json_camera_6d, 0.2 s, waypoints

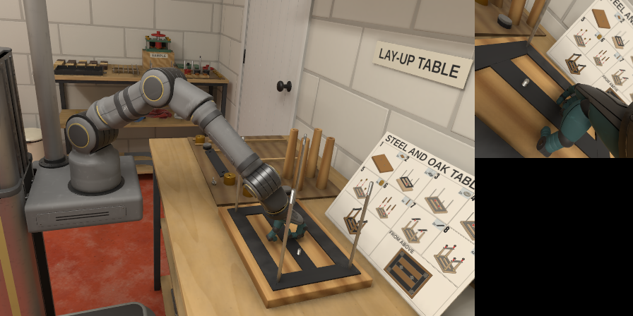R 120 209 913, -16 88 45, 94 -1 35, 32, tips 13 9 91, 13 71 91, 5 37 62. Base. Camera 571, 9 -91 -40
{"arm": {"position": [0.120, 0.209, 0.913], "rotation": [-0.316, -0.477, 0.820, 0.935, -0.011, 0.354], "gripper": 0.032, "thumb": [0.013, 0.009, 0.091], "index": [0.013, 0.071, 0.091], "middle": [0.005, 0.037, 0.062]}, "base": [0.000, 0.000, 0.000]}

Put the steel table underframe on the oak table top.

{"arm": {"position": [0.120, 0.204, 0.911], "rotation": [-0.314, -0.478, 0.820, 0.935, -0.004, 0.355], "gripper": 0.033, "thumb": [0.013, 0.009, 0.091], "index": [0.012, 0.073, 0.093], "middle": [0.005, 0.037, 0.062]}, "base": [0.000, 0.000, 0.000]}
